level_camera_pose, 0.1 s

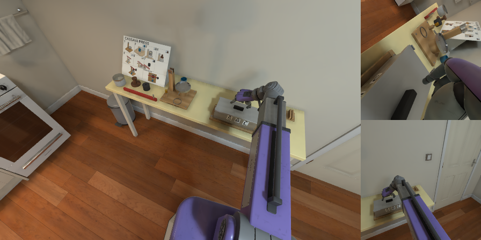R 355 672 620, 17 94 29, -90 3 43, 52, tips 14 -1 122, 15 96 121, 7 36 87, -9 31 78, -18 32 70. Base. Head 16 53. Camera 818, 0 80 60, 100 0 0
R589668405517594529410503543052t500500500i500500500m500500500r500500500l500500500 B500500500 E500500

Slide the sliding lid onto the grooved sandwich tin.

R587656401516594529410502543054t500499500i500501500r500500499l500500501
